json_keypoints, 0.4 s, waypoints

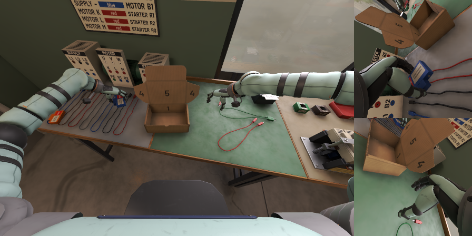R 518 -196 978, 0 0 -100, 70 72 0, 66, tips 13 0 104, 18 79 106, 3 78 105. L 572 326 957, 18 7 -98, -36 93 0, 55, tips 13 -6 105, 17 -73 105, 4 -73 105. Base. Head 0 50. Camera 103 0 1430, 59 0 -81, 0 -100 0
{"right": {"points": [518.5, -195.2, 1098.4, 488.4, -226.3, 978.5, 548.4, -164.7, 978.2], "thumb": [12.5, 0.0, 104.4], "index": [17.8, 78.8, 105.7], "middle": [3.4, 78.5, 105.4]}, "left": {"points": [550.0, 318.0, 1074.9, 558.4, 361.3, 957.3, 585.2, 291.7, 957.2], "thumb": [12.8, -6.0, 104.7], "index": [17.3, -73.0, 105.4], "middle": [3.5, -73.4, 105.3]}, "base": [0.0, 0.0, 0.000], "head": [0.001, 0.874]}

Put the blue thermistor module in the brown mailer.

{"right": {"points": [517.7, -194.7, 1098.7, 487.6, -226.0, 978.8, 547.8, -164.2, 978.6], "thumb": [12.6, 0.0, 104.4], "index": [17.8, 79.2, 105.5], "middle": [3.5, 78.9, 105.4]}, "left": {"points": [469.2, 256.4, 1094.2, 483.9, 290.2, 976.4, 499.1, 234.2, 976.5], "thumb": [12.8, -28.2, 101.7], "index": [17.0, -59.0, 104.4], "middle": [3.5, -65.7, 104.0]}}
